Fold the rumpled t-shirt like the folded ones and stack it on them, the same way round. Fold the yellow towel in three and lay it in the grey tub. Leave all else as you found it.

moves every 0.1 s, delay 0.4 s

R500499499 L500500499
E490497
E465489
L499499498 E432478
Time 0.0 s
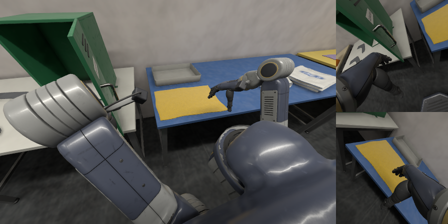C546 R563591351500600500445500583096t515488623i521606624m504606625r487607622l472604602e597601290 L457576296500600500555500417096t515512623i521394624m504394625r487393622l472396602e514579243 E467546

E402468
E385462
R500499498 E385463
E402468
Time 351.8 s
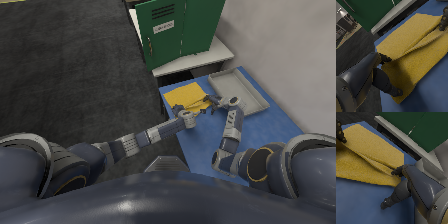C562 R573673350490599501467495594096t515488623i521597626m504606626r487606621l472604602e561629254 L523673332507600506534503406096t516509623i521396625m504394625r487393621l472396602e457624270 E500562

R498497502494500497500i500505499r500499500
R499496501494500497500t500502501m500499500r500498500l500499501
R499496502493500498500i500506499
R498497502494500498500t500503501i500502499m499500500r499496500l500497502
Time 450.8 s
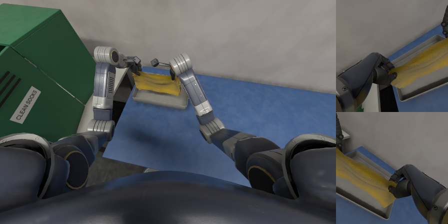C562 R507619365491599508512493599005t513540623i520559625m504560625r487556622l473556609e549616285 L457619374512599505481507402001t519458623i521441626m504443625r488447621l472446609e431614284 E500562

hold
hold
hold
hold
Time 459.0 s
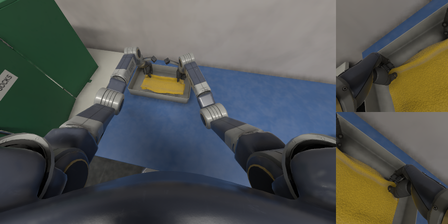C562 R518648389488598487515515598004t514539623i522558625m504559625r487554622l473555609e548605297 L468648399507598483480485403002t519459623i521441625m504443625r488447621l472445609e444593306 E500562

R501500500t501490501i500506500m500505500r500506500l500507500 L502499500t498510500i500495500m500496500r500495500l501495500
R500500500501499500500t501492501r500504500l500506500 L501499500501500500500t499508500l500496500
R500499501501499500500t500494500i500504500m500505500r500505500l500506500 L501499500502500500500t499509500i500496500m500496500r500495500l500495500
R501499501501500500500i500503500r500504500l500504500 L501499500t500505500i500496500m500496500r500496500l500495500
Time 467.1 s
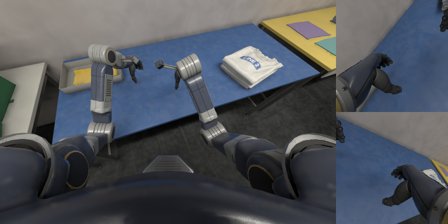C562 R513613355491599509515493599080t515499624i521594625m504594625r487595621l472596607e551618282 L459612365512599505480507402080t515501624i521406626m504406625r488405621l473408608e431615282 E500562

hold
hold
hold
hold
hold
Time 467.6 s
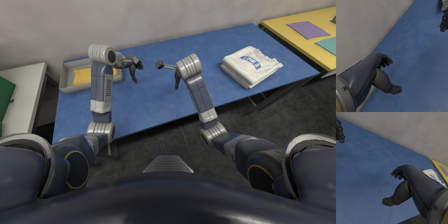C562 R513613355491599509515493599080t515499624i521594625m504594625r487595621l472596607e551618282 L459612365512599505480507402080t515501624i521406626m504406625r488405621l473408608e431615282 E500562

hold
hold
hold
hold
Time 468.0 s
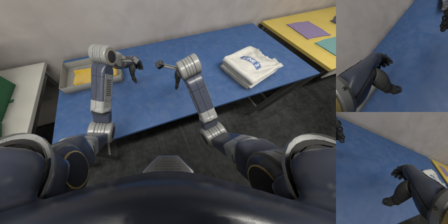C562 R513613355491599509515493599080t515499624i521594625m504594625r487595621l472596607e551618282 L459612365512599505480507402080t515501624i521406626m504406625r488405621l473408608e431615282 E500562

hold
hold
hold
hold
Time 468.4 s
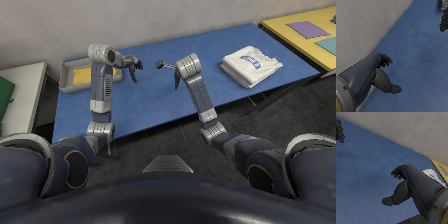C562 R513613355491599509515493599080t515499624i521594625m504594625r487595621l472596607e551618282 L459612365512599505480507402080t515501624i521406626m504406625r488405621l473408608e431615282 E500562

done
